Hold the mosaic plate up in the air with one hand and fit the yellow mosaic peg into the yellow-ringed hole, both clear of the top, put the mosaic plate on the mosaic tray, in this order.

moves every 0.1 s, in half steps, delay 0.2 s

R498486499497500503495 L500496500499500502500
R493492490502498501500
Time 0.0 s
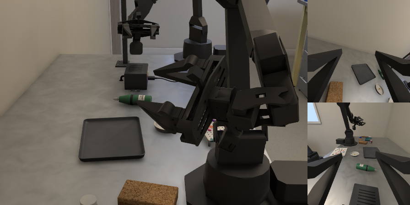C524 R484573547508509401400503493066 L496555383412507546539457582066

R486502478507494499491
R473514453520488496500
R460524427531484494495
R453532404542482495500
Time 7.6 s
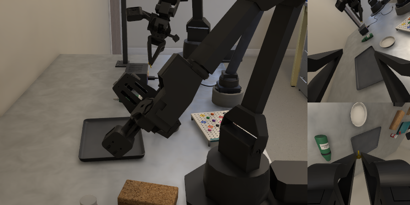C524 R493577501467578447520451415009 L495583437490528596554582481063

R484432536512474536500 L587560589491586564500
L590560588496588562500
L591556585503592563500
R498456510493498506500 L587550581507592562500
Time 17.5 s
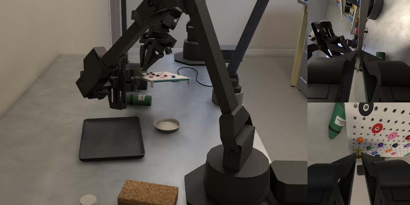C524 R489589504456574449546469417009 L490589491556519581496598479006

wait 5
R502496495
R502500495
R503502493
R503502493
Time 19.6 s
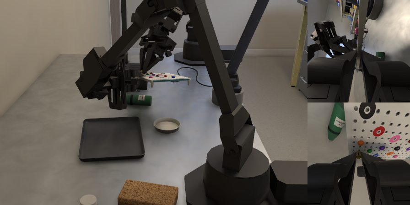C524 R489590504457574448546469417017 L490590491556519581497598479006

R501482498497500501500
R501460498495500502500
R499442497492500503500
R495428498493500501500
R491430496496500494500
R491448496505496485500
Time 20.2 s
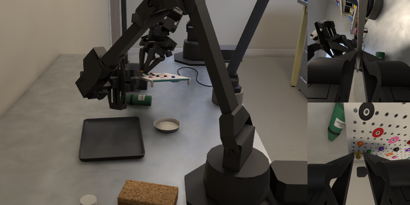C524 R490590504457575449546470417019 L490590491556519581497598479006

R491460496513494475481
R495468496517492468500
R498476495520490465500
R499472493517490466500
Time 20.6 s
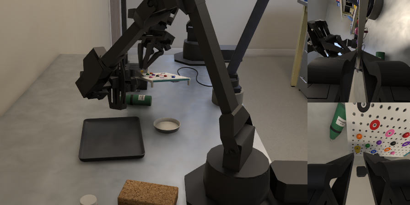C524 R489586504465581453546471416015 L490590491556519581497598479006

R499474493515492472500
R499482493509494480500
R498492495
R498498495
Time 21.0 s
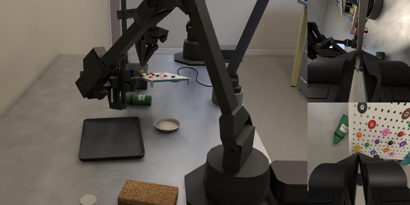C524 R489585503483591461546472415000 L490590491556519581497598479006

R497498497498500499500
hold
hold
hold
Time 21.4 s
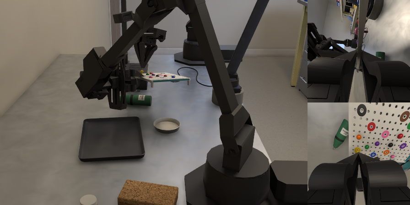C524 R490586503487592463546473415000 L490590491556519581497598479006

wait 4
R495494498
R492502499
R494506499
R496510498
R500508496
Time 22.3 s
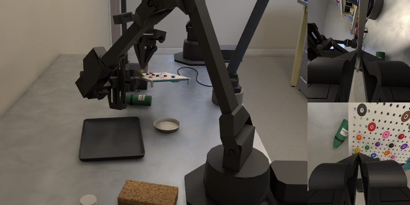C524 R489587503487592463546472415000 L490590491556519581497598479006

R500508496498500499500
R500510496
R500512496
R500510496 L496486505
